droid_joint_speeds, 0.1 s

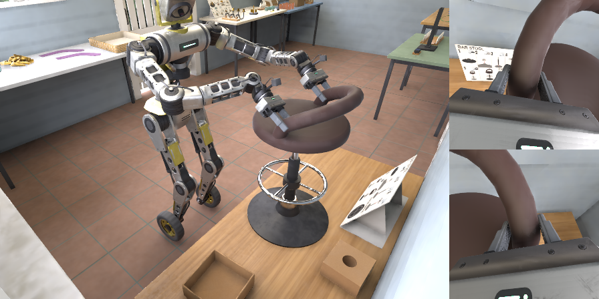R joints 71 21 -75 84 17 -75 -122, 659 -97 597, 84 -12 -53, 0 -98 22, 52. L joints 56 39 -48 84 43 -50 -158, 674 219 596, 81 -22 -55, -25 -97 2, 52. Torso joints 442. Base. Camera 1031 -908 1094, -52 64 -56, 79 62 -3

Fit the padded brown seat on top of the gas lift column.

[-0.04, -0.03, 0.02, -0.14, 0.04, 0.12, 0.00, 0.17, 0.01, -0.07, -0.04, -0.13, -0.03, 0.02, -0.03, 0.17, 0.000, 0.000, 0.000, 0.00]
